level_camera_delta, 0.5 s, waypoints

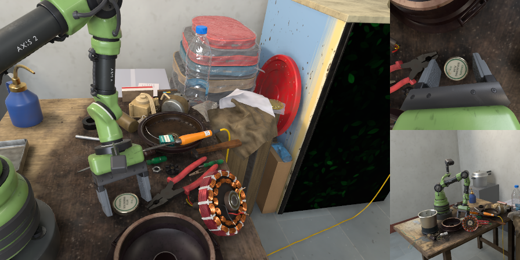R -103 434 383, 26 87 -43, -85 0 -52, 68. Camera 455, 4 56 83, 100 -7 0

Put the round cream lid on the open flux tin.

R506481503500500500475
